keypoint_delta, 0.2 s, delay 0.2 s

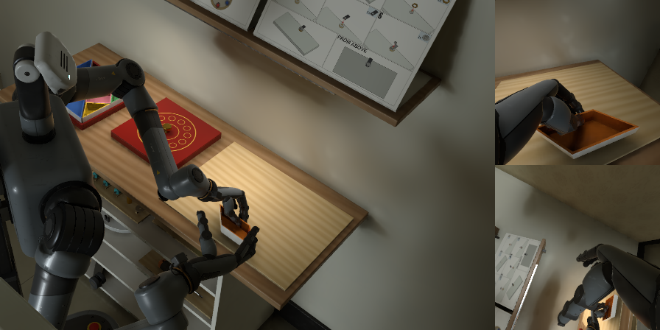R 74 993 835, 11 -13 99, 95 31 -7, 96, tips 17 -13 122, 29 106 123, 6 107 125, -18 107 121. L 140 1351 1160, 42 84 -35, -64 -1 -77, 0, tips 16 -40 123, 24 -53 124, 6 -53 124, -13 -41 60. Base. Camera 1399, 8 69 71, 99 -12 0

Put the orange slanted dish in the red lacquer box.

R499500500 L499457511510499508511499519t506466482i499519491m500517490r500499497 B500500500
